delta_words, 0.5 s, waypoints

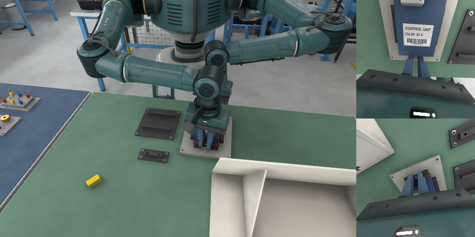R 62 508 437, 0 100 -1, -93 1 36, 13. L 90 508 570, 0 100 0, -93 0 37, 13. Base. Camera 1400, -2 68 73, 100 3 0

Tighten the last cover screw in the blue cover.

R right 2 down 2 near 2 ccw 28 tipleft 1 close 13 L left 3 down 2 away 1 ccw 28 close 13 B500500500
